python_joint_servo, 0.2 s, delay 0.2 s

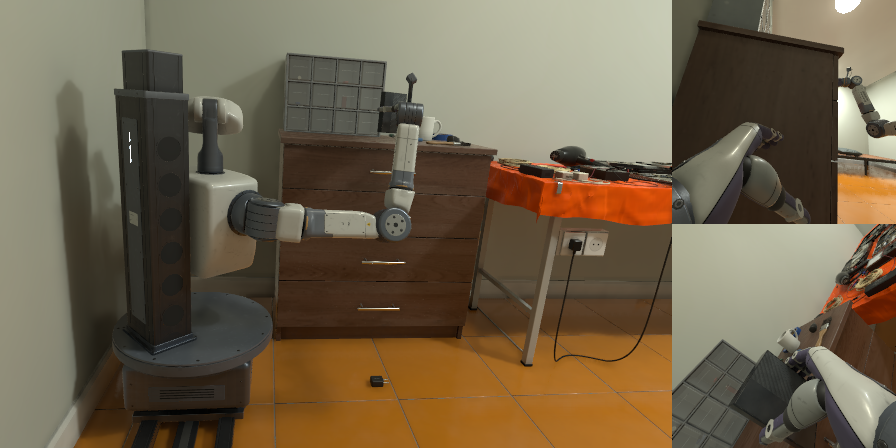R joints 83 36 -14 88 74 -72 87, 607 -218 914, 26 96 -3, 96 -26 0, 86, tips 15 -7 125, 21 94 126, 4 94 126, -13 94 122, -27 90 109. L joints -4 19 34 110 118 -82 -24, 408 275 450, 9 -95 -31, -69 16 -71, 96, tips 15 12 123, 21 -106 124, 4 -106 125, -13 -107 122, -28 -104 102. Torso joints 120. Base. Camera -658 -1102 921, 73 64 -26, 67 -74 7
right.servo_j([1.454, 0.631, -0.245, 1.535, 1.288, -1.259, 1.514])
right.gripper.move(0.086)
right.move_thumb(0.015, -0.007, 0.125)
right.move_index(0.021, 0.094, 0.126)
right.move_middle(0.004, 0.094, 0.126)
right.move_ring(-0.013, 0.094, 0.122)
right.move_little(-0.027, 0.090, 0.109)
left.servo_j([-0.066, 0.335, 0.595, 1.919, 2.055, -1.427, -0.426])
left.gripper.move(0.096)
left.move_thumb(0.015, 0.012, 0.123)
left.move_index(0.021, -0.106, 0.124)
left.move_middle(0.004, -0.106, 0.125)
left.move_ring(-0.013, -0.107, 0.122)
left.move_little(-0.028, -0.104, 0.102)
torso.move(0.120)
base.move(0.000, 0.000, 0.000)

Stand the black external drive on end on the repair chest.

right.servo_j([1.527, 0.432, -0.361, 1.404, 1.132, -1.126, 1.538])
right.gripper.move(0.071)
right.move_thumb(0.015, 0.030, 0.127)
right.move_index(0.021, 0.074, 0.126)
right.move_middle(0.005, 0.079, 0.124)
right.move_ring(-0.012, 0.087, 0.122)
right.move_little(-0.027, 0.091, 0.109)
